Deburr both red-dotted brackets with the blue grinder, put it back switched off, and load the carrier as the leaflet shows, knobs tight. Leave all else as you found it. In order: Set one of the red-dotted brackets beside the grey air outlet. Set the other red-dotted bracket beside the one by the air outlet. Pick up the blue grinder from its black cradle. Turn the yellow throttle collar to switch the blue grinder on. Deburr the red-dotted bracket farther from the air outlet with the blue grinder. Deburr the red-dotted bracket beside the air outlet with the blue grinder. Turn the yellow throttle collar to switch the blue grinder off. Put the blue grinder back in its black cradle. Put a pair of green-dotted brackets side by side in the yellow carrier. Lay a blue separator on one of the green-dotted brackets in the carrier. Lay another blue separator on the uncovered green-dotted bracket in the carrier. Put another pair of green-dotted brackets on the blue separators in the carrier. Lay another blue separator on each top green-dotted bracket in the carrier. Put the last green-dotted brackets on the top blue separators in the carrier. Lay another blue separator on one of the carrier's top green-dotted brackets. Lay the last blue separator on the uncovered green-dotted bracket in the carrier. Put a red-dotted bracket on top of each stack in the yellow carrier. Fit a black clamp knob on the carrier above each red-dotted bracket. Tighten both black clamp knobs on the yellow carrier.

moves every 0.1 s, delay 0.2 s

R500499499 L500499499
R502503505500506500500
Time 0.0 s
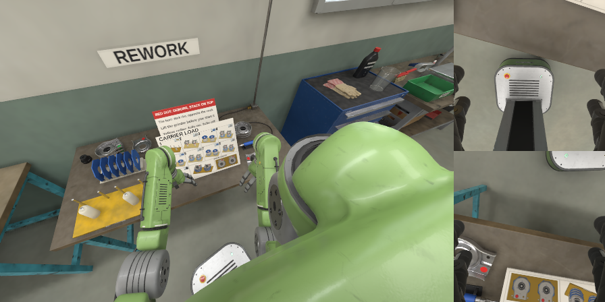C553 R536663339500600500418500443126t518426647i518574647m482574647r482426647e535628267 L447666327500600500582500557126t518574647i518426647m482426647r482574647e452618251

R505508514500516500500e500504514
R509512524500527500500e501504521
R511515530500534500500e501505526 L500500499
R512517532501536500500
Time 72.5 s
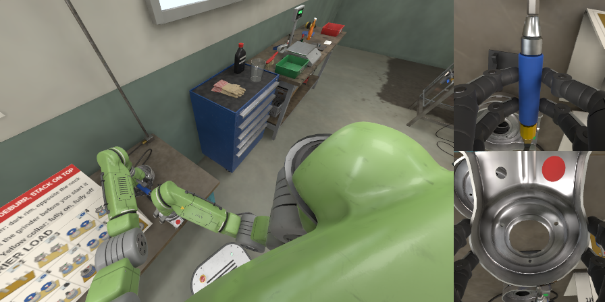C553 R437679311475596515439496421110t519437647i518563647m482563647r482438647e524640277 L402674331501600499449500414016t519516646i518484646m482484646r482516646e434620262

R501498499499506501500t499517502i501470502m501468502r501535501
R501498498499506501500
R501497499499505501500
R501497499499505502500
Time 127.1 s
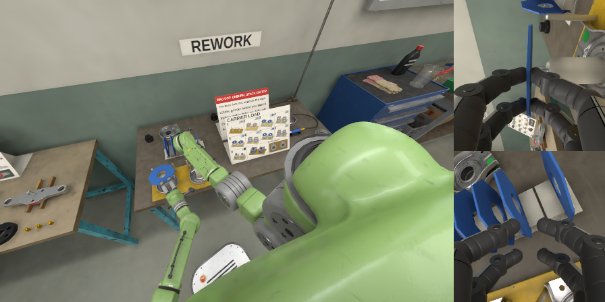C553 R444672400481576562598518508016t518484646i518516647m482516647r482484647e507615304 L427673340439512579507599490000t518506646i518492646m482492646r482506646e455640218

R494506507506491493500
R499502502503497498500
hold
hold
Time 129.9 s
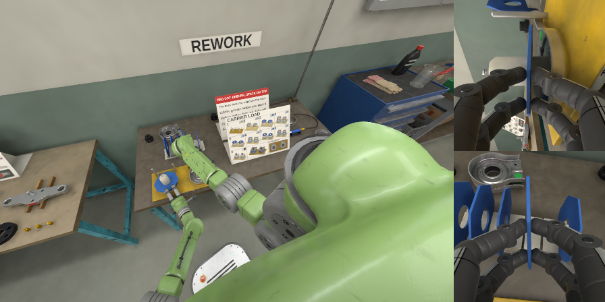C553 R442666401477565573590485542000t518493646i518507646m482507646r482493646e510616300 L427695339439513578508599490003t518509647i518489646m482490647r482509647e456642227

R521496457522483477500 L503468473i500497500
R522499456523483476500 L487456473t500501500i500499500
R521503458523485477500 L474449474
R519507461521488478500 L467447475
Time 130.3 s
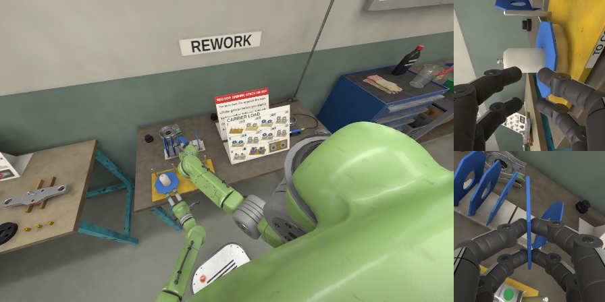C553 R451664383474548584564443552000t518493646i518507646m482507646r482493646e528621279 L430686329440514579508599489016t518516646i518484646m482484647r482516647e453641210

R518510465520491479500 L465448475
R518512467519492479500 L466449476
R518513466519493479500 L471457480
R518513466519493479500 L478467485
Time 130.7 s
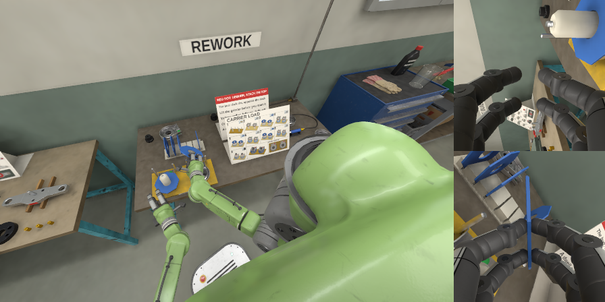C552 R458665370472533590536417542000t518493646i518507646m482507646r482493646e537624272 L419667320440514579509599489016t518516646i518484646m482484647r482516647e454637197

R516515468518495480500 L488481491
R514516473516496483500
R508511485510498490500
R503505495
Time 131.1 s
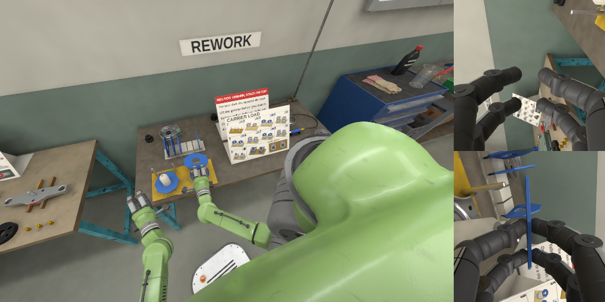C552 R465671355471516594503402517000t518493646i518507646m482507646r482493646e548627269 L409653314440514579508599489016t518516646i518484646m482484647r482516647e458632189

hold
hold
hold
R500499499
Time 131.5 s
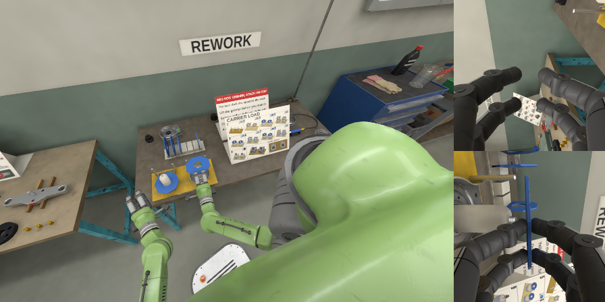C552 R467673352470512595497401512000t518493646i518507646m482507646r482493646e548628268 L409653314439513579508599490016t518516646i518484646m482484647r482516647e459632189

hold
L500501500
hold
hold
hold
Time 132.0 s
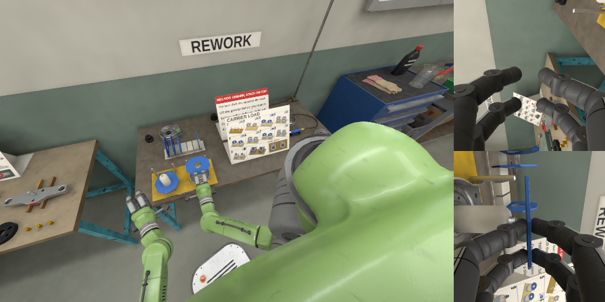C552 R467673352470512595497401512000t518493646i518507646m482507646r482493646e548628268 L409653314439513579508599490016t518516646i518484646m482484647r482516647e458633189

R499510500
R498521501
R499527501
R500526500
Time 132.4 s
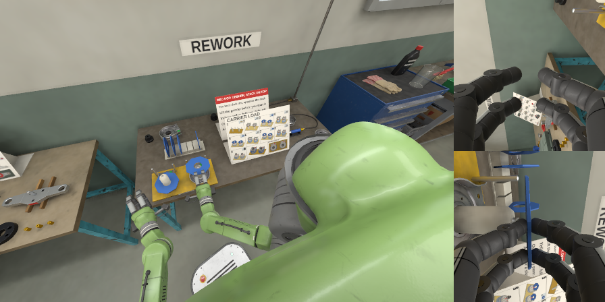C552 R466677353470512595497401512000t518493646i518507646m482507646r482493646e546630269 L409653314439513578508599490016t518516646i518484646m482484647r482516647e458633190

R500526500
R500526499
R500525499
R501522499
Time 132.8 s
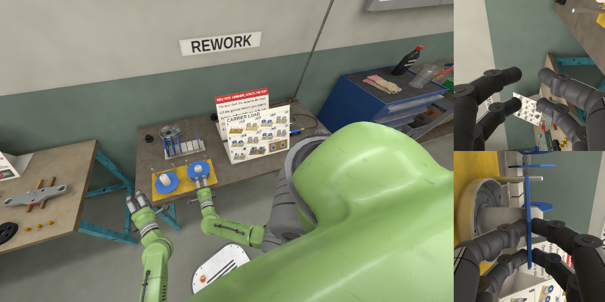C552 R466689353470512595497401511000t518493646i518507646m482507646r482493646e541633271 L409653314439513578508599490016t518516646i518484646m482484647r482516647e459633189

R500513500
hold
hold
R501500499t500516491r500524487
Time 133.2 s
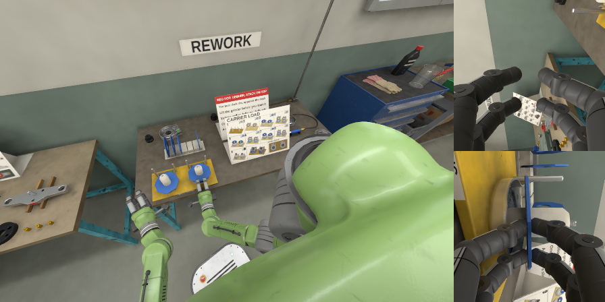C552 R466695353470512595497401511000t518493646i518507646m482507646r482493646e538635272 L409653314439513578508599490016t518516646i518484646m482484647r482516647e459633189

Rt500513494i500482491m500481490r500518491
Rt500504498i500493497m500493497r500506497
Rt500499500i500501500m500501500r500499500
Rt500499500i500501500m500501500r500499500
Rt500499500i500501500m500501500r500499500
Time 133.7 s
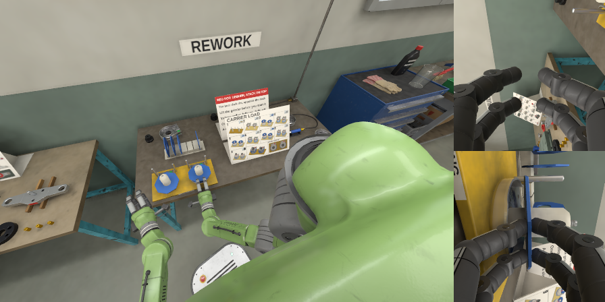C552 R466695353470512595497401512001t518492646i518508647m482508647r482491646e538635272 L409653314439513579508599490016t518516646i518484646m482484647r482516647e458633189

Rt500498500i500502500m500501500r500498500
Rt500494500i500506500m500506500r500494500
Rt500493500m500507499r500492500
Rt500496500r500491501
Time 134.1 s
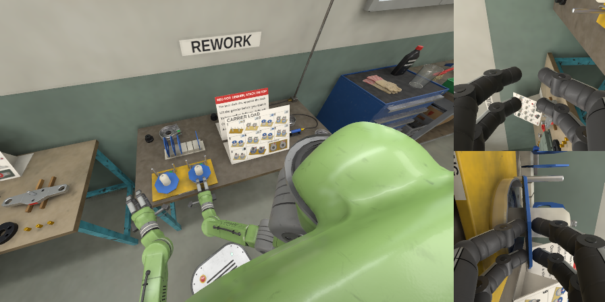C552 R466695353470512595497401512007t518488646i518511647m482511647r482490646e538635273 L409653314439513579508599490016t518516646i518484646m482484647r482516647e458633189

Ri500502500m500502500r500491502
Rt500498501r500491502
R501501499t500498501i500501500r500491502
R502501498t500497501r500490502
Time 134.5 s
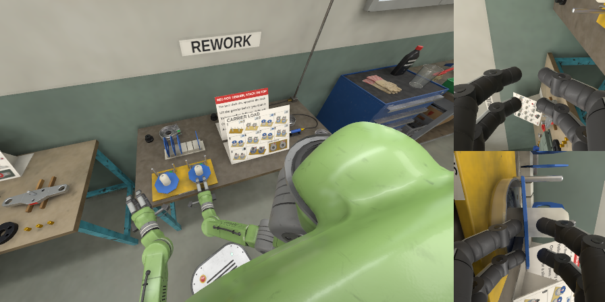C552 R466694353470512595497401512014t518485646i518515647m482516647r482487645e538635273 L409653314439513579508599490016t518516646i518484646m482484647r482516647e458633190

R503503494r500490503
R504503489
R507497480 L501500500
R508484475r500497501
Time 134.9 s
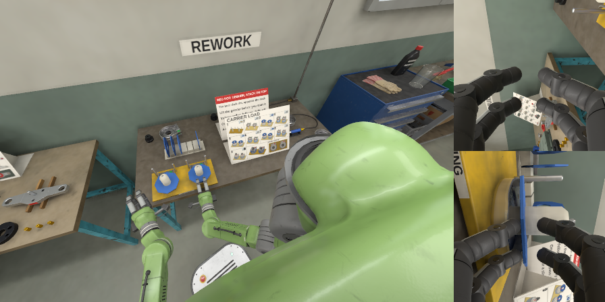C552 R467695350470512595497401512017t518483647i518516647m482516647r482480647e539635272 L409653314439513579508599490016t518516646i518484646m482484647r482516647e459633190

R507467478t500501500r500505499
R505451485r500507499
R503442493r500506499
R501438498
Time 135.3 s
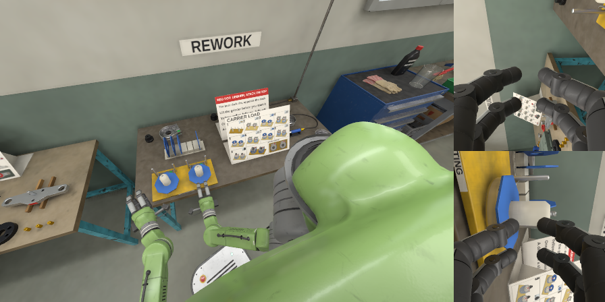C552 R470686342470513595497401512017t518483647i518516647m482516647r482479648e547632271 L409653314439513579508599490016t518516646i518484646m482484647r482516647e458633189

R500437500t500501500e521484496
R499438501e520492497
R499439501e518499497 Le500501500
R500440500
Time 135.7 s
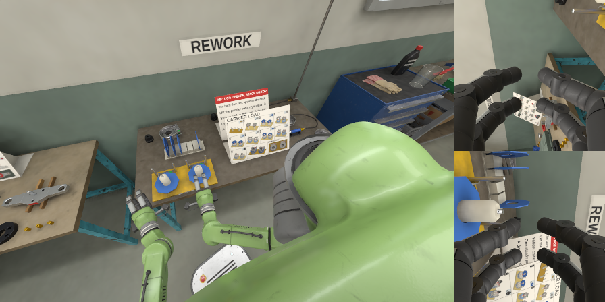C552 R470657341470513594497401513016t518484647i518516647m482516647r482484647e560623269 L409653314439513579508599490016t518516646i518484646m482484647r482516647e458632189

R501443500
R501447500
R500455500
R500464500
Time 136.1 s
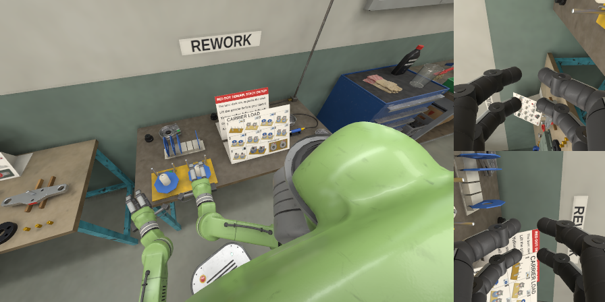C552 R470633341470513595497401512015t518484647i518516647m482516647r482484647e564618269 L409652314439513579508599490016t518516646i518484646m482484647r482516647e458632189

R500480500
R500492500
hold
R500500500
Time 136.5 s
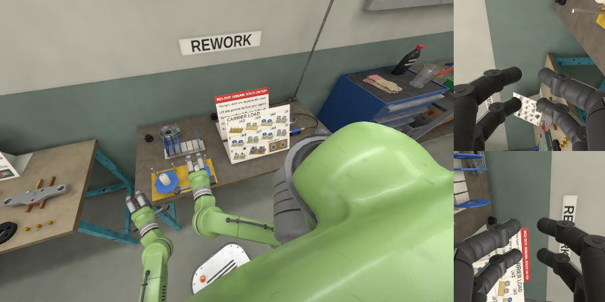C552 R470623341470513595497401512015t518484647i518516647m482516647r482484647e565617269 L409652314439513579508599490016t518516646i518484646m482484647r482516647e458632189

hold
hold
R500500500
R500500501
hold
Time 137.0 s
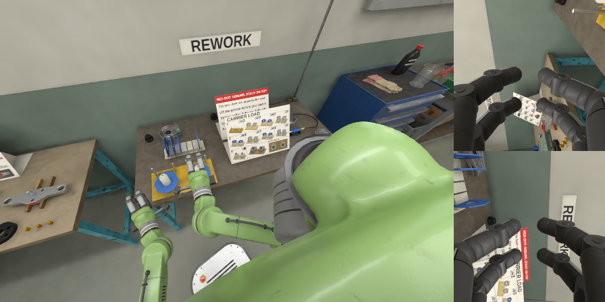C552 R470623341470512595497401512015t518484647i518516647m482516647r482484647e564617269 L409652314439513579508599490016t518516646i518484646m482484647r482516647e458632189

hold
hold
B502499499
B507496497
B515491493
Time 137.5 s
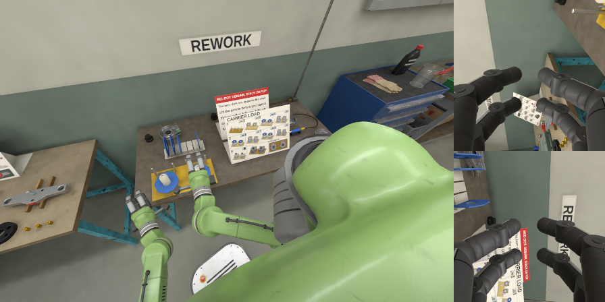C552 R470623341470512595497401512015t518484647i518516647m482516647r482484647e564617268 L409652314439513579508599490016t518516646i518484646m482484647r482516647e458632189

B523485489
B530480486
R500503507 B537475483
B544471480
